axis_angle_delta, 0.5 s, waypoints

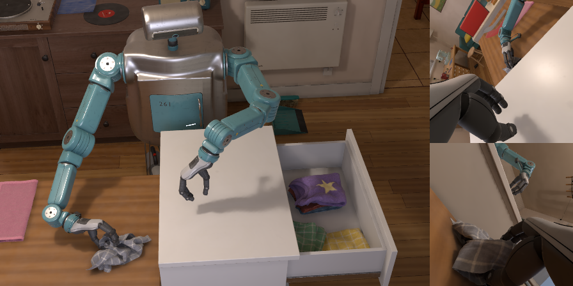R 641 -236 45, 46 59 -67, 14 69 71, 42, tips 16 20 124, 21 75 125, 4 78 125. L 640 70 273, 18 17 -97, -17 98 14, 30, tips 15 -24 125, 21 -70 125, 4 -69 125. Base. Camera 1961 87 1600, -76 2 -65, 5 100 -2

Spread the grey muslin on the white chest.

right position: 0.0 -0.7 1.9; rotation: 0.90 -0.21 -0.39 5.6; gripper: 4.0; thumb: -0.1 -0.1 0.0; index: 0.0 -0.2 0.0; middle: 0.0 -0.4 0.0
left gripper: 3.1; thumb: 0.0 0.1 -0.1; index: 0.0 -0.1 0.0; middle: 0.0 0.0 0.0
base: 0.0 0.0 0.0
